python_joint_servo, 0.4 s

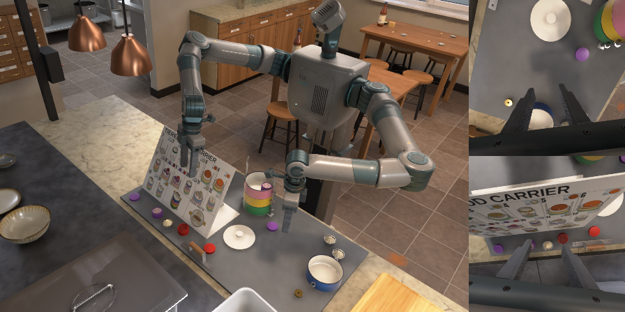R joints 110 21 -118 83 -74 71 -109, 712 -130 255, 11 -4 -99, 26 97 -1, 61. L joints 87 46 -90 103 -93 88 -3, 603 261 182, -1 0 -100, -87 -50 1, 49. Torso joints 820. Base. Camera 1393 709 1102, -60 -54 -59, -69 72 4
right.servo_j([1.925, 0.365, -2.065, 1.441, -1.296, 1.241, -1.909])
right.gripper.move(0.061)
left.servo_j([1.515, 0.807, -1.572, 1.806, -1.615, 1.537, -0.048])
left.gripper.move(0.049)
torso.move(0.820)
base.move(0.000, 0.000, 0.000)

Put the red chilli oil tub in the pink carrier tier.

right.servo_j([1.731, 0.191, -2.081, 1.124, -1.326, 1.166, -2.015])
left.servo_j([1.511, 0.811, -1.574, 1.809, -1.622, 1.534, -0.049])
